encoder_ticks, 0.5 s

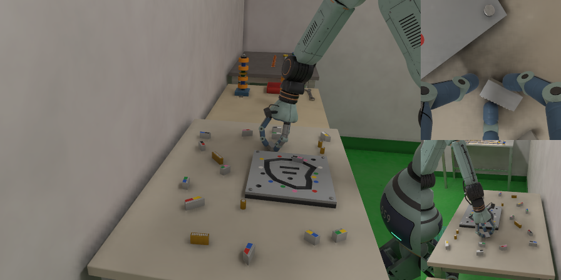R joints 47 20 123 40 29 -1, 311 -280 19, 23 5 -97, 18 -98 -1, 31, tips 0 -24 146, 20 12 146, -20 12 146. Torso joints 231. Base. Camera 574 731 484, -5 -91 -40, -100 5 0
2577,2274,3443,2503,2383,2040,31,0,-24,146,20,12,146,-20,12,146,231,0,0,2048

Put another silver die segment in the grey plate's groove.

2552,2281,3409,2370,2403,2188,15,0,-15,144,12,7,144,-13,8,144,231,0,0,2048
